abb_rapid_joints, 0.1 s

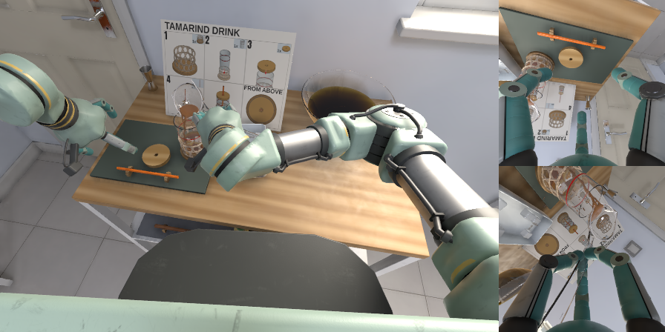R joints 71 6 -90 122 53 -124 122, 501 103 227, 84 27 -47, 41 25 88, 0, tips 0 -5 145, 11 6 145, -5 3 145. L joints -36 136 6 132 65 -38 46, 450 347 199, 42 4 -90, -53 82 -22, 100, tips 0 58 147, 50 -29 147, -50 -29 147. Torso joints 405. Base. Head 3 56. Camera 97 6 628, 56 3 -83, 5 -100 0
T_ROB_R: MoveAbsJ [70.8,6.1,-89.9,121.7,52.7,-123.6,122.2], vmax, fine, tool0;
T_ROB_R: g_MoveTo 0.0;
T_ROB_R: Set_thumb [0.0,-5.0,144.8];
T_ROB_R: Set_index [11.4,6.5,144.9];
T_ROB_R: Set_middle [-4.7,3.1,145.1];
T_ROB_L: MoveAbsJ [-35.8,136.5,6.1,131.5,65.4,-38.4,46.5], vmax, fine, tool0;
T_ROB_L: g_MoveTo 100.0;
T_ROB_L: Set_thumb [0.0,58.0,146.8];
T_ROB_L: Set_index [50.0,-29.0,146.9];
T_ROB_L: Set_middle [-50.3,-29.1,146.9];
Set_torso [405.3];
Set_base [0.0,0.0,0.0];
Set_head [2.8,55.7];

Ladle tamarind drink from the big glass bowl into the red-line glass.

T_ROB_R: MoveAbsJ [68.1,3.4,-95.4,121.6,45.4,-131.8,123.6], vmax, fine, tool0;
T_ROB_R: g_MoveTo 38.8;
T_ROB_R: Set_thumb [0.0,22.8,122.9];
T_ROB_R: Set_index [-22.6,-13.4,113.1];
T_ROB_R: Set_middle [29.1,-16.8,110.2];
T_ROB_L: Set_thumb [0.0,58.2,146.8];
T_ROB_L: Set_index [49.8,-28.7,146.8];
T_ROB_L: Set_middle [-50.7,-29.0,146.6];
Set_base [0.1,-0.1,0.0];
